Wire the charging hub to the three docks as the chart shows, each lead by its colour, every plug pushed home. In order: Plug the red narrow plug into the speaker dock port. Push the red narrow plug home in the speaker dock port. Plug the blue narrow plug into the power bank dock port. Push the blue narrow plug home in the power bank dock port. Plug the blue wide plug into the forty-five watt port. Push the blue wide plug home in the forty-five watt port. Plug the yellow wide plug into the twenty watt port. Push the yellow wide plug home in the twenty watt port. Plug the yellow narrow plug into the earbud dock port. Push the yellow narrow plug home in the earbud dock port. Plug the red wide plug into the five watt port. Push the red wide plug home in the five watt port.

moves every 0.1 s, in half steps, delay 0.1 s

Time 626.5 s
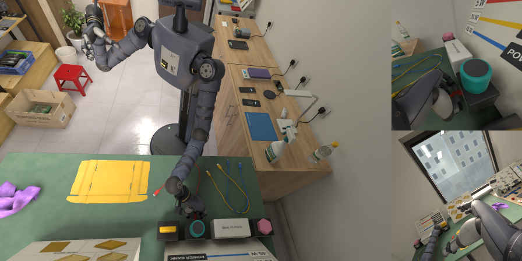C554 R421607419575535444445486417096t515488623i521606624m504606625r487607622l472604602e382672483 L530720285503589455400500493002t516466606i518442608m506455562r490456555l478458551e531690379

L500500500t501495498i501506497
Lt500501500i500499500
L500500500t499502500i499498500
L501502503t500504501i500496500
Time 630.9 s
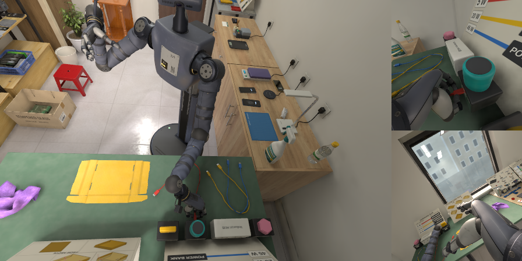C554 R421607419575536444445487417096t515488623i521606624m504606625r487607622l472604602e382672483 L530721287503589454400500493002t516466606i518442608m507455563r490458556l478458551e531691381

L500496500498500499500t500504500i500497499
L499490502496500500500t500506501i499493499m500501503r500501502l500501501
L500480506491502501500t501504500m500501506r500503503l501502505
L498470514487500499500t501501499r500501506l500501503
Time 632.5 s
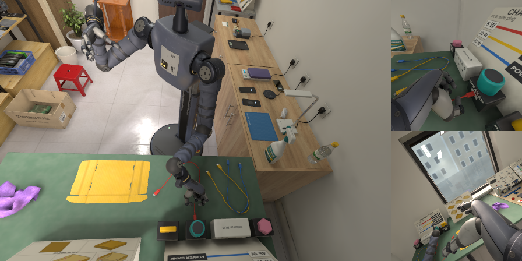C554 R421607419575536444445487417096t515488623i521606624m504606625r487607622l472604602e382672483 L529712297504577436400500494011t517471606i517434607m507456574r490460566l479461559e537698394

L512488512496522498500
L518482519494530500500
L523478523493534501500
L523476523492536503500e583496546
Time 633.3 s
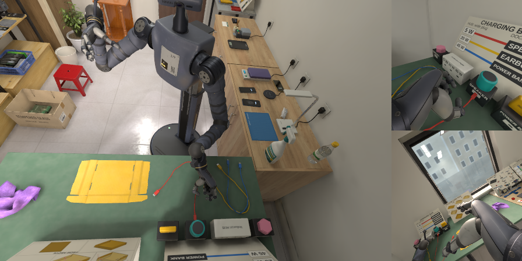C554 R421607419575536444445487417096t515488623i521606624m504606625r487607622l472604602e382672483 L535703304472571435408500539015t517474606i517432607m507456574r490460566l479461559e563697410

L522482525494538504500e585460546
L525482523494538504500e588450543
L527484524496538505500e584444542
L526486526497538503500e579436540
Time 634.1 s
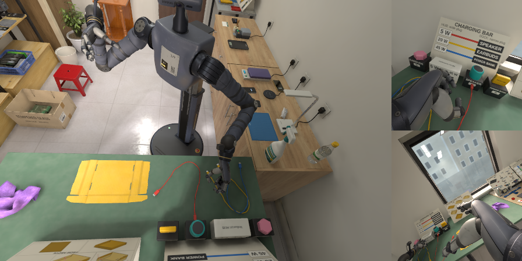C554 R421607419575536444445487417096t515488623i521606624m504606625r487607622l472604602e382672483 L545697316437565458445500584015t517474606i517432607m507456574r490460566l479461559e599673427

L525494523499534502500e551404502
L518496519499526502500e537418494
L515498515501522503500e525438493
L515500515502522501500e510470502
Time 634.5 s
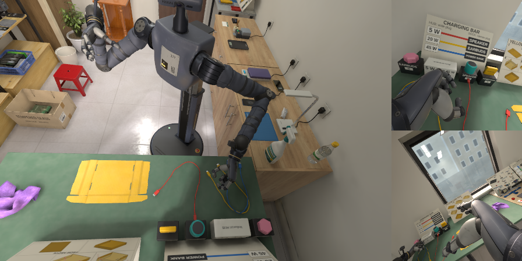C554 R421607419575536444445487417096t515488623i521606624m504606625r487607622l472604602e382672483 L549696322428564474466500594015t517474606i517432607m507456574r490460566l479461559e610652428

L517498516500522500500e502496512
L516498518500524500500e495516517
L518498519500528500500e483542519
L519496521498532499500e473562519
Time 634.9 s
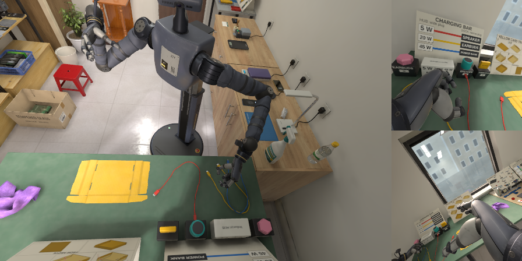C554 R421607419575536444445487417096t515488623i521606624m504606625r487607622l472604602e382672483 L553696326424564487483499599015t517474606i517432607m507456574r490460566l479461559e611649430

L520500526499536497500e468570510
L523500527501540498500e469562496
L526500526499540497500e479538483
L524502525500538496500
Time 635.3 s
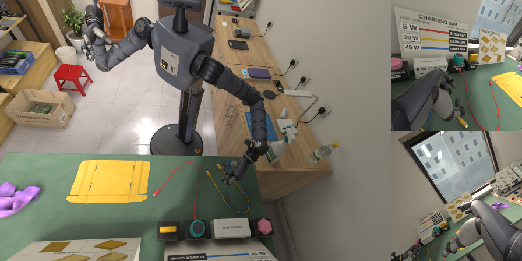C554 R421607419575536444445487417096t515488623i521606624m504606625r487607622l472604602e382672483 L559695333425565510514501599015t517474606i517432607m507456574r490460566l479461559e604665431

L524504525500538494500
L524504525499538493500
L524506525498538495500
L524508525498538495500
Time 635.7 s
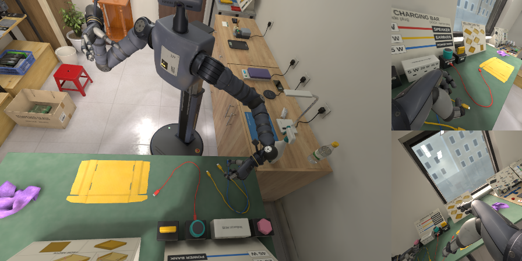C554 R421607419575536444445487417096t515488623i521606624m504606625r487607622l472604602e382672483 L563696339432568528538500593015t517474606i517432607m507456574r490460566l479461559e605663427

L524510525497538492500
L522512525495538491500
L522512525494538493500
L520514524494538493500
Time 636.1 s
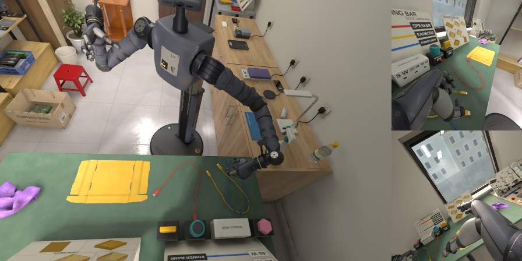C554 R421607419575536444445487417096t515488623i521606624m504606625r487607622l472604602e382672483 L569699345446573543563501578015t517474606i517432607m507456574r490460566l479461559e606661420

L519516521494538493500
L519520521492536492500e506482474
L517522520492536492500
L517522520492536494500
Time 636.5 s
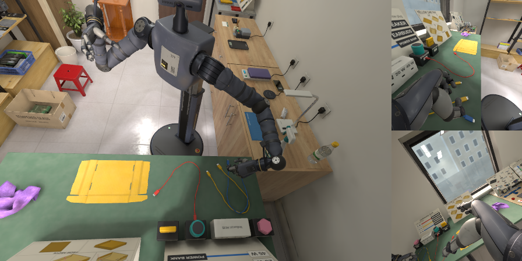C554 R421607419575536444445487417096t515488623i521606624m504606625r487607622l472604602e382672483 L574703350464578552582500557015t517474606i517432607m507456574r490460566l479461559e607658415

L517522520490536494500
L516524520490536494500
L515526517489536495500
L512528514488536497500
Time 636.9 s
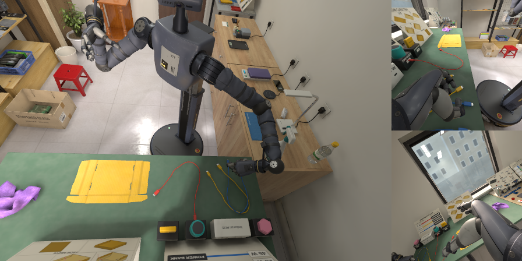C554 R421607419575536444445487417096t515488623i521606624m504606625r487607622l472604602e382672483 L579709354482583553595500533015t517474606i517432607m507456574r490460566l479461559e607657411

L509530510488536497500
L504532506488534497500e501484477
L501530503490532498500e501482477
L499522502492524499500
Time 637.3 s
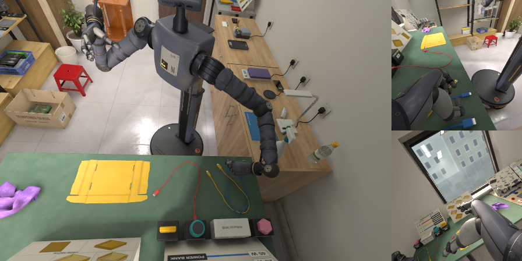C554 R421607419575536444445487417096t515488623i521606624m504606625r487607622l472604602e382672483 L581715356497587548600500506015t517474606i517432607m507456574r490460566l479461559e607655407

L498514499494516500500
hold
hold
L499500502
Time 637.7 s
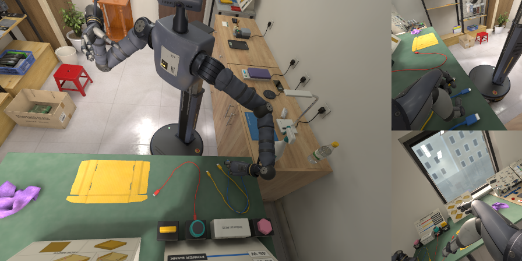C554 R421607419575536444445487417096t515488623i521606624m504606625r487607622l472604602e382672483 L581718356502589545600500496015t517474606i517432607m507456574r490460566l479461559e606654404

hold
hold
hold
L493510512
L485522524
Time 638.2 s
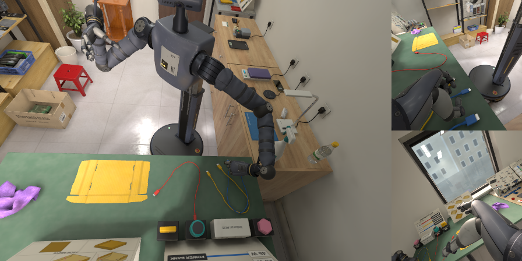C554 R421607419575536444445487417096t515488623i521606624m504606625r487607622l472604602e382672483 L581718356502589545600500496015t517474606i517432607m507456574r490460566l479461559e606654404

L484538528
L485550526
L491546516499502502500
L498530506
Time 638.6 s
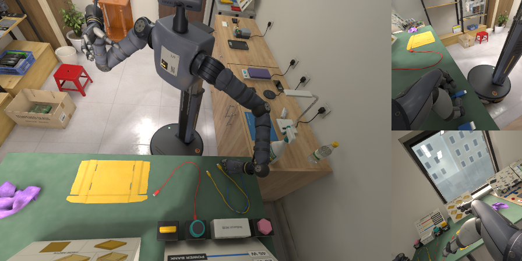C554 R421607419575536444445487417096t515488623i521606624m504606625r487607622l472604602e382672483 L577726362502589545600500496015t517474606i517432607m507456574r490460566l479461559e605658408

L500514500
Lt499500501
Li499499501
hold
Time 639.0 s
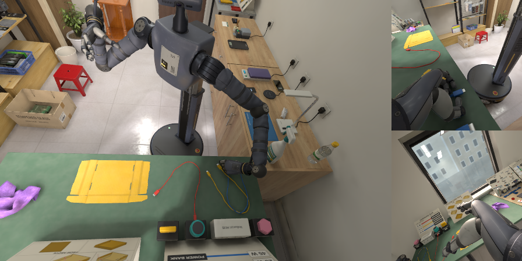C554 R420607419575536444445487417096t515488623i521606624m504606625r487607622l472604602e382672483 L577729362502589545600500495015t518474605i518433607m507456574r490460566l479461559e605660408

Lt499497501i500503501
Lt499496501i500504501
hold
Lt499496500i500505500
hold
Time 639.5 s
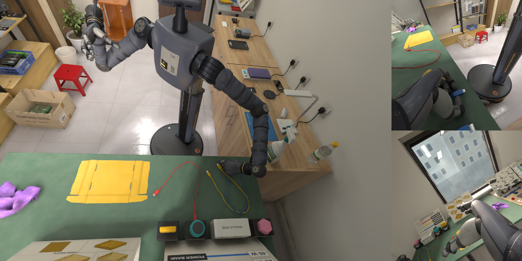C554 R420608419575535444445487417096t515488623i521606624m504606625r487607622l472604602e382672483 L577729362502589545600500495009t518471606i518437607m507456574r490460566l479461559e605660408

Li500504500
L502508501t499498501i500504501
Lt499498501i500504501
Lt499497501i500504501
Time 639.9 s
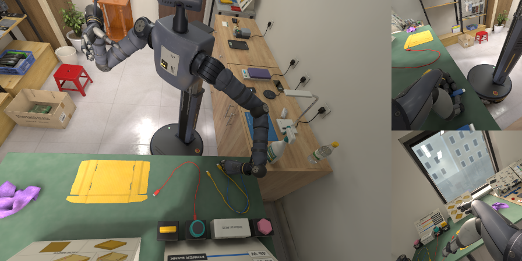C554 R420607419575535444445487417096t515488623i521606624m504606625r487607622l472604602e382672483 L577729362502589545600500495005t519468606i518441607m507456574r490460566l479461559e605660408

Lt499499500i500500501
Lt499493497i501506497m500501499r500500498l500500499
Lt501486492i503512492m500500497r500500497l500500497
Lt502481490i504517489m500500497r500500497
Lt501482490m500500497r500500497l501500497
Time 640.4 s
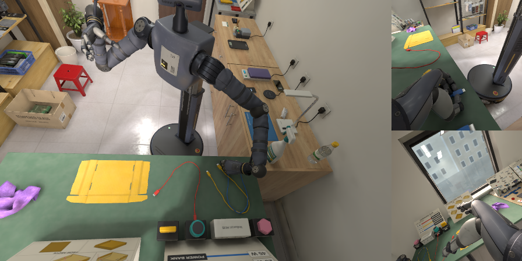C554 R420607419575535444445487417096t515488623i521606624m504606625r487607622l472604602e382672483 L577730362502589545600501495002t519466606i518442607m507456572r490460564l479461557e604660408

Lt501480489i504518489m500500497r500500497
Lm500500497r500500497l501499498
Lm500500497r500500497l500499498
hold
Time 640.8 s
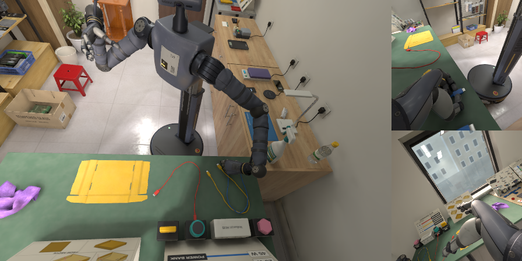C554 R420607419575535444445487417096t515488623i521606624m504606625r487607622l472604602e382672483 L577729362502589545600501495002t519466606i518442607m507456569r490460561l479460555e604660408

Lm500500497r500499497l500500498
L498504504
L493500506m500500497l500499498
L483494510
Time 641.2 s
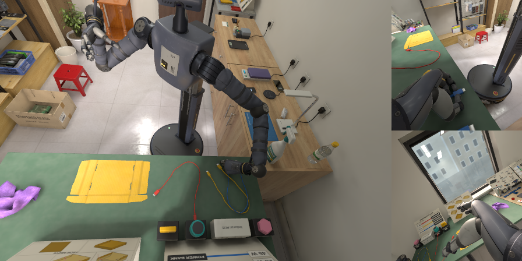C554 R421607419575536444445487417096t515488623i521606624m504606625r487607622l472604602e382672483 L576729362502589545600501495002t519466606i518443607m507456565r491459557l479460552e605660408

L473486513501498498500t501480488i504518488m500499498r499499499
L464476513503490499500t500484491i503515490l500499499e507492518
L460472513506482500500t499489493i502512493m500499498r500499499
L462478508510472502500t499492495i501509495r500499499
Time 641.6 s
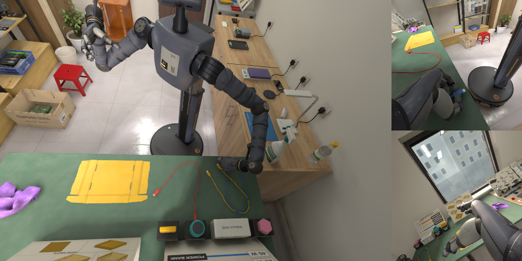C554 R421607419575536444445487417096t515488623i521606624m504606625r487607622l472604602e382672483 L570726365500589546600500500002t519466607i519443608m507455563r490459556l478458551e606659411

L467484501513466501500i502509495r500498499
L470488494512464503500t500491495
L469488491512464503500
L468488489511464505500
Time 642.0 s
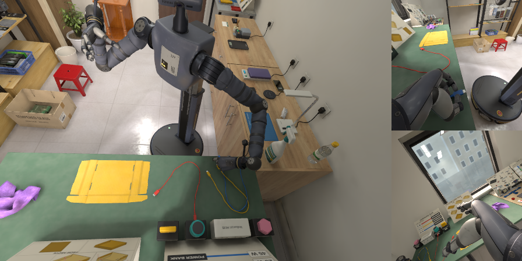C554 R421607419575536444445487417096t515488623i521606624m504606625r487607622l472604602e382672483 L562722365486584552597500525002t518466606i519443608m507455562r490457555l478458551e606661416

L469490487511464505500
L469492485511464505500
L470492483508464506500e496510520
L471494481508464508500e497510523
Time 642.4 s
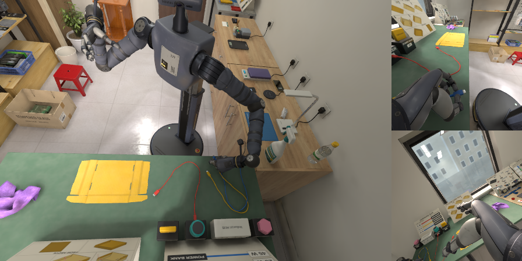C554 R421607419575536444445487417096t515488623i521606624m504606625r487607622l472604602e382672483 L554720362469579553586500551002t518466606i519443608m507455562r490457555l478458551e604664420

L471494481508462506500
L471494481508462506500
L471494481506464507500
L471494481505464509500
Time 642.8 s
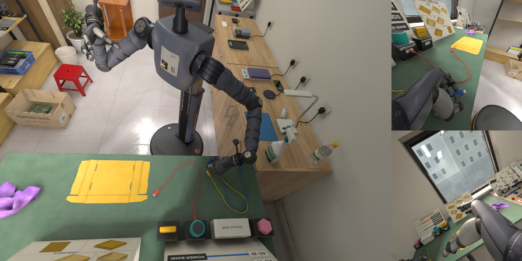C554 R421607419575536444445487417096t515488623i521606624m504606625r487607622l472604602e382672483 L547718357451574547569499573002t518466606i519443608m507455562r490457555l478458551e603666426

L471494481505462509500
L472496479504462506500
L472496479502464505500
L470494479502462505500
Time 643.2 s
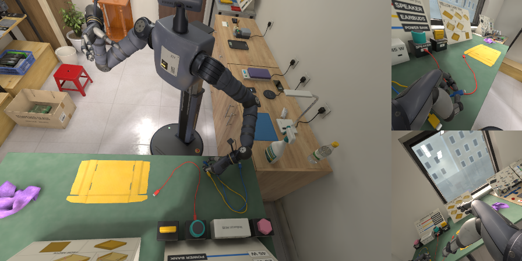C554 R421607419575536444445487417096t515488623i521606624m504606625r487607622l472604602e382672483 L540717352436569533546500589002t518466606i519443608m507455562r490457555l478458551e601670432

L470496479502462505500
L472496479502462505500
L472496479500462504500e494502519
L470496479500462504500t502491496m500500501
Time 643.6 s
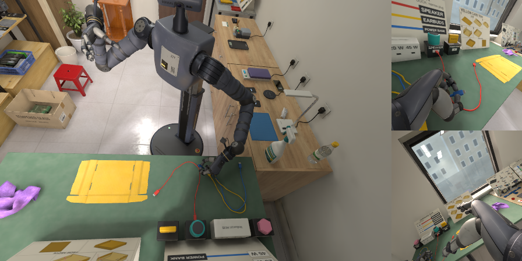C554 R421607419575536444445487417096t515488623i521606624m504606625r487607622l472604602e382672483 L534716346426566514518499598002t518466606i519443608m507455562r490457555l478458551e598672438

L470496479500462504500
L470496479498462504500t502490495i501510494e464536524
L468494478499462502500t501491496i501509495e429566535
L469494476500462500500t501491495e397584539
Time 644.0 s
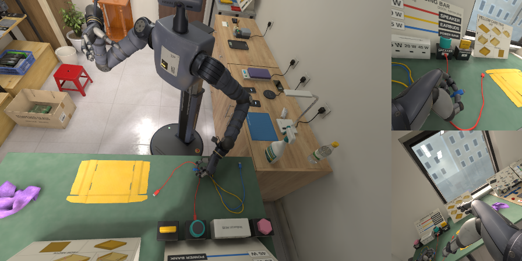C554 R421607419575536444445487417096t515488623i521606624m504606625r487607622l472604602e382672483 L526715340423564490486500599002t519466607i518443608m507455562r490457555l478458551e590680444

L471496477500460500500e388578533
L471496477500460500500e394564520
L471496477501462498500e398552511
L471498477502462496500e399544503
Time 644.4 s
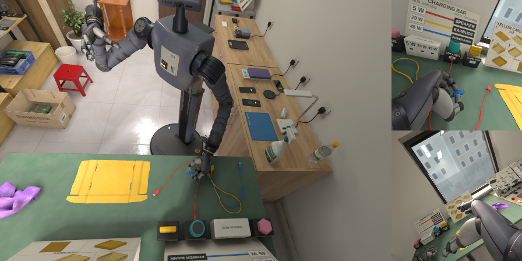C554 R421607419575536444445487417096t515488623i521606624m504606625r487607622l472604602e382672483 L520714335428563470461499592002t519466606i518443608m507455562r490457555l478458551e572692448

L471498477502462496500t501489494i502511493e399536497
L471496477502462496500t501487493i503512492e402530491
L470496474502462496500t501485492i503514491e406524487
L470496474502462494500t502483490i504516489e411520480
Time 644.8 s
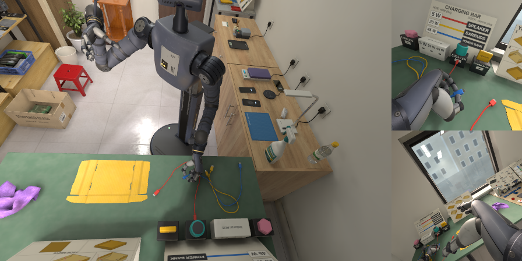C554 R421607419575536444445487417096t515488623i521606624m504606625r487607622l472604602e382672483 L514713329441565452437499578002t519466606i518443608m507455562r490457555l478458551e550700448

L471498475502462494500t502481489i504518488e418514472
L471498477504462495500t502480487i504518487e430510466
L471496477504462495500t501484490i503515490e441508456
L471496475506462496500e449506446
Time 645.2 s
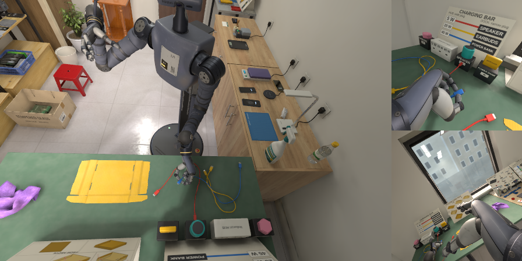C554 R421607419575536444445487417096t515488623i521606624m504606625r487607622l472604602e382672483 L508712323458568440417500556002t519466607i519443608m507455562r490457555l478458551e533703442

L471498475506462496500t500488493i502511493m500500499e455504438
L470498474506462496500e462502430
L470498472508464497500t500492496i500509495e465498423
L472498473507464499500t501490494i500511493m500500501e467492419
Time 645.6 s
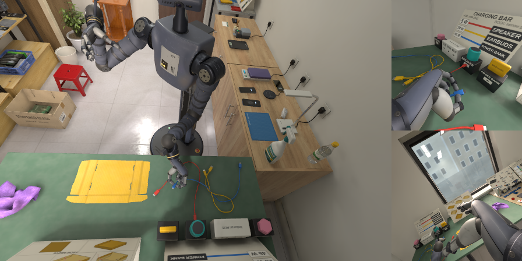C554 R421607419575536444445487417096t515488623i521606624m504606625r487607622l472604602e382672483 L502712317479571433405500530002t519466606i521443608m507455562r490457555l478458551e523704428

L474500474507464499500t501491495i500510494e468486417
L477504473507464499500i502509495e466482421
L483508473509466499500i502510494e467478428
L491510481506476500500t501491496i502509495e479482448
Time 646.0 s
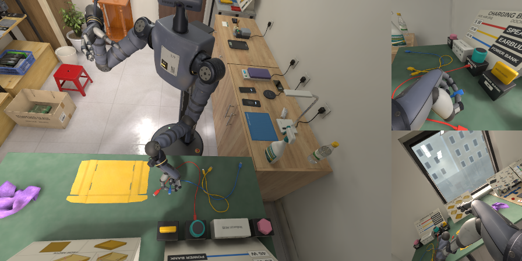C554 R421607419575536444445487417096t515488623i521606624m504606625r487607622l472604602e382672483 L497713311500576434400500500002t519466606i519443608m507455563r490457555l478458551e514700407

L498508488504486500500e492490468
L502504496502492501500e497496486
L500500500
hold
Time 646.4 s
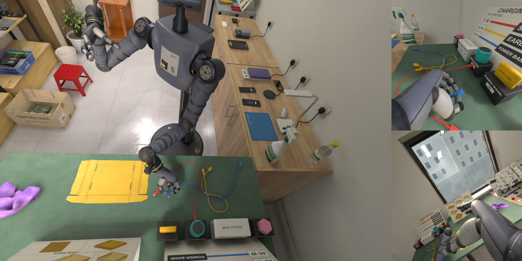C554 R421607419575536444445487417096t515488623i521606624m504606625r487607622l472604602e382672483 L498714309505576436400500493002t519466607i519443608m507455563r490457555l478458551e513699403

hold
hold
hold
hold
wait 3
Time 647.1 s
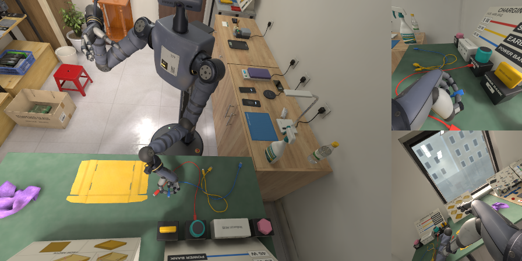C554 R421607419575536444445487417096t515488623i521606624m504606625r487607622l472604602e382672483 L497714309505576436400500493002t519466607i519443608m507455563r490457555l478458551e513699403

L504508480508500501500
L509518458517500501500
L511524433523500501500t501490495i501510494
L512526420525500502500t502488493i502512492
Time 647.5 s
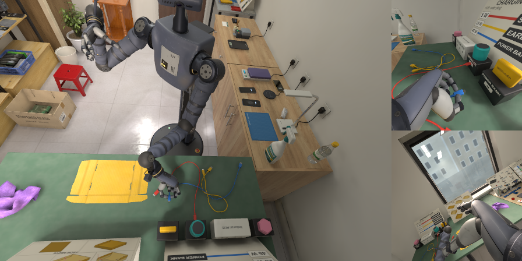C554 R421607419575536444445487417096t515488623i521606624m504606625r487607622l472604602e382672483 L499717304504582442400500493002t519466607i519443608m507455563r490457555l478458551e511697398

L510516435521500502500t502486492i503513491
L504504458514502502500t501484491i503515490
L501498481508502501500t502482489i504516489
Lt501483490
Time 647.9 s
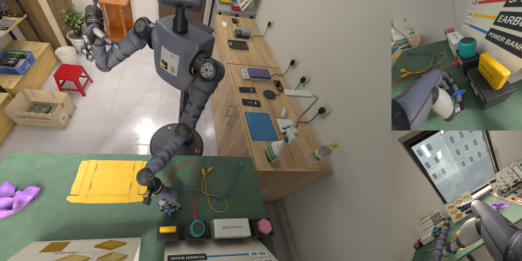C554 R421607418575536444445487417096t515488623i521606624m504606625r487607622l472604602e382672483 L500720291503589454400500493002t519466607i519443608m507455563r490457555l478458551e508689384

Lt501487493i502512493m500500499
Lt500491495i502508495
hold
hold
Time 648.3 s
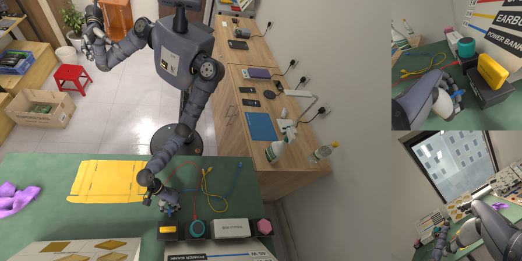C554 R421607419575536444445487417096t515488623i521606624m504606625r487607622l472604602e382672483 L500720291503589455400500493002t519466607i519443608m507455562r490457555l478458551e508688383

L498498488m500500501
L496498479
L499498478
L501500483
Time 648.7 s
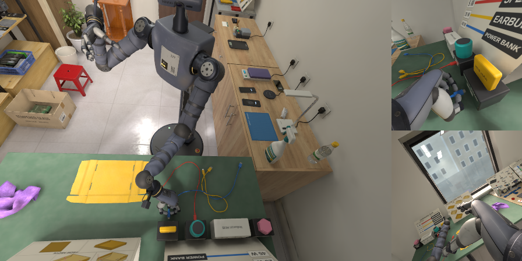C554 R421607419575536444445487417096t515488623i521606624m504606625r487607622l472604602e382672483 L500720288503589455400500493002t519466607i519443608m507455563r490457555l478458551e507687381

L501500487
L501500492
L499498493
L499500493
